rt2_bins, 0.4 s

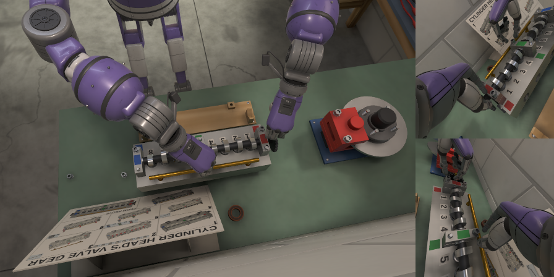R 639 88 159, 0 0 -100, 62 78 0, 8, tips 15 30 125, 15 64 126, 6 43 74, -10 40 66. L 579 296 159, 0 0 -100, -90 44 0, 9, tips 15 -30 125, 15 -64 126, 7 -44 74, -10 -40 66. Base. Camera 843 51 868, -35 9 -93, 19 98 3

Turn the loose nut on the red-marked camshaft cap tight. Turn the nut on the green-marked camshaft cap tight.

0 105 145 128 128 128 128 235 128 128 128 128 128 128 128 128 128 128 128 128 117 102 128 128 128 128 231 129 129 129 128 128 128 128 128 128 128 128 128 128 128 128
